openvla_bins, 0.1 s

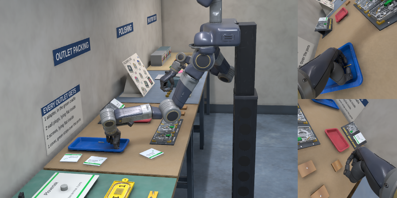R 117 -44 2392, 4 96 28, -95 12 -29, 0, tips 17 39 106, 19 51 107, 6 43 69, -10 41 61, -21 40 55. L -159 253 1872, 5 96 28, -4 28 -96, 7, tips 18 -31 106, 18 -62 107, 6 -44 75, -9 -40 66, -21 -39 60. Base. Camera 756, -4 -96 -28

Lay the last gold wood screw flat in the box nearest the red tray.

128 128 128 128 128 128 0 128 128 128 128 128 128 128 128 128 128 128 128 128 128 128 128 128 128 128 128 128 0 128 128 128 128 128 128 128 128 128 128 128 128 128 128 128 128 128 128
